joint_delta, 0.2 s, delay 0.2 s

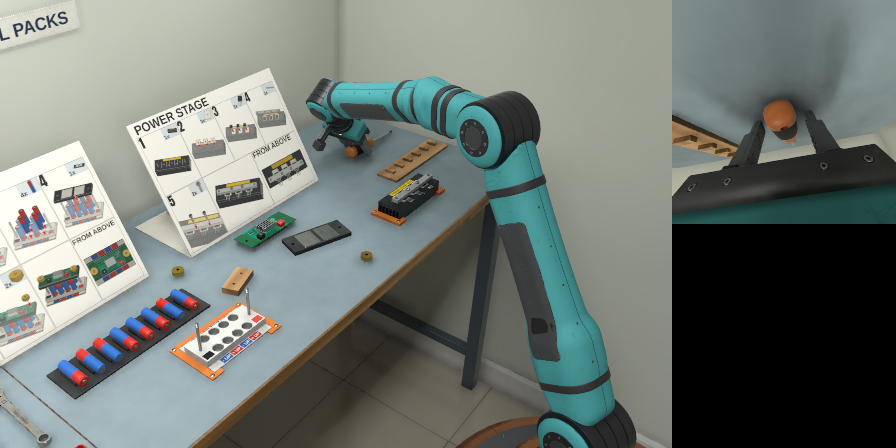R joints -28 27 81 -38 65 87, 902 306 18, 42 -41 -81, 70 71 0, 56. Camera -718 566 850, 83 -10 -55, -13 -99 -1

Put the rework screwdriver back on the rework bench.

R503482468521535462500
